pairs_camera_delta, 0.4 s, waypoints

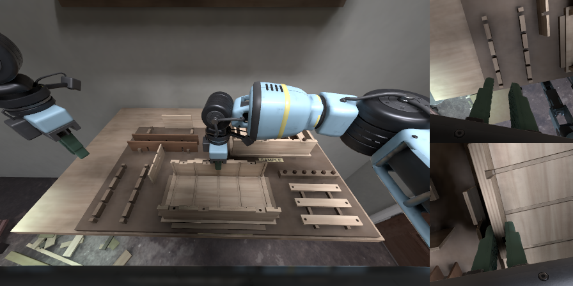R 12 71 488, 2 71 70, -2 70 -71, 12. L -337 19 352, 0 71 70, 90 31 -32, 22. Base. Head 0 45. Camera 1369, 0 -71 -71

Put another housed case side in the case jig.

R: position x=+2 y=+3 z=+3 rotation rx=+0.0 ry=-0.5 rz=+0.5 grip=-12 | base forward=+0 left=+0 turn_left=+0.0 | head pan=+0.2 tilt=-0.1
